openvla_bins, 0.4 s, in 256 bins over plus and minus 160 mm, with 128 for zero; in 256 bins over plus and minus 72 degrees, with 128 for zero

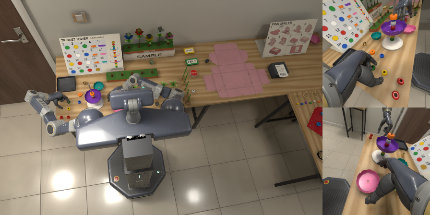R -313 -45 1762, -11 71 69, -99 -11 -4, 96, tips 15 -19 120, 21 112 121, 4 112 122, -12 113 118, -28 109 99. L -685 -23 1730, 27 60 75, -57 73 -37, 28, tips 15 -17 125, 15 -77 126, 6 -43 74, -9 -40 66, -21 -40 59. Base. Camera 1685, 8 -40 -91

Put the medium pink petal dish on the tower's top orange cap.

125 150 148 128 128 128 255 128 128 128 128 128 128 128 128 128 128 128 128 128 128 128 128 128 128 128 128 128 75 128 128 128 128 128 128 128 128 128 128 128 128 128 128 128 128 128 128
